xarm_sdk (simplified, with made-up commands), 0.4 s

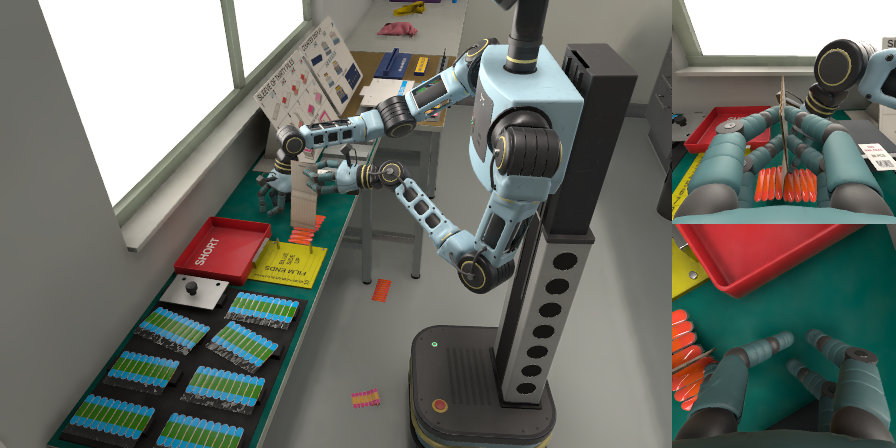R 635 -95 820, 26 18 -95, 77 -63 9, 12, tips 18 2 126, 19 30 131, -19 10 130, -19 -79 124. L 515 -29 982, 96 -23 -16, -23 -97 0, 0, tips 19 5 129, 19 -6 130, -19 -3 130, -19 8 130. Base. Camera 335 1083 1675, 9 -79 -60, -100 -8 -3
right.set_servo_cartesian([634.8, -94.9, 819.9, 174.5, -17.5, 52.5])
right.set_gripper_position(89)
right.move_thumb(18.3, 2.2, 126.1)
right.move_index(18.6, 30.1, 131.4)
right.move_middle(-18.6, 10.5, 130.0)
right.move_ring(-18.6, -79.3, 124.3)
left.set_servo_cartesian([515.2, -28.8, 981.6, 179.3, -80.8, -12.5])
left.set_gripper_position(0)
left.move_thumb(18.7, 4.9, 129.3)
left.move_index(18.6, -6.1, 129.6)
left.move_middle(-18.6, -3.2, 129.7)
left.move_ring(-18.6, 7.9, 129.8)
base.move(0.0, 0.0, 0.0)

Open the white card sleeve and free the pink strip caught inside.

right.set_servo_cartesian([635.2, -94.6, 813.1, 172.6, -17.6, 52.8])
right.set_gripper_position(87)
right.move_thumb(18.2, 2.4, 126.0)
right.move_index(18.6, 30.2, 131.4)
right.move_middle(-18.6, 11.5, 131.1)
right.move_ring(-18.6, -73.8, 127.6)
left.set_servo_cartesian([515.9, -28.7, 981.4, 179.3, -80.9, -12.5])
left.move_thumb(18.2, -18.3, 114.2)
left.move_index(18.6, 33.6, 92.8)
left.move_middle(-18.6, 32.9, 97.6)
left.move_ring(-18.6, -32.0, 94.9)
base.move(-0.1, 0.0, 0.0)
